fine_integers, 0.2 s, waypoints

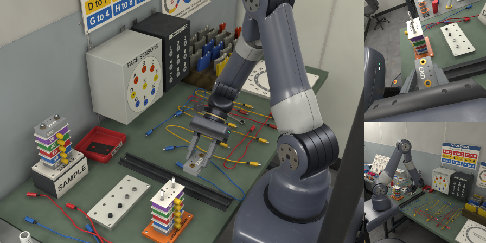R 351 5 124, 1 70 -71, 100 0 0, 43. Base. Camera -93 826 943, 42 -69 -59, -85 -52 1
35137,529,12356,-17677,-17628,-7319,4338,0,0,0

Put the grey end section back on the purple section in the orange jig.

35118,609,15419,-17642,-17628,-7347,3472,2,-9,2
